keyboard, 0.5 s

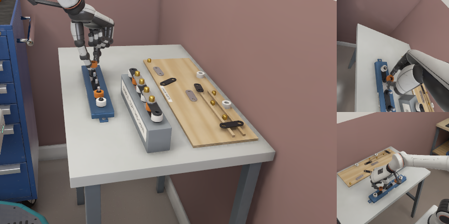R -212 464 1090, 12 99 -10, 40 5 92, 11, tips 21 43 176, 22 87 178, 9 63 89, -14 60 80, -31 59 72. Base. Camera 1392, 4 51 86, 100 -8 0

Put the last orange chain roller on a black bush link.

> f11 s1 x11
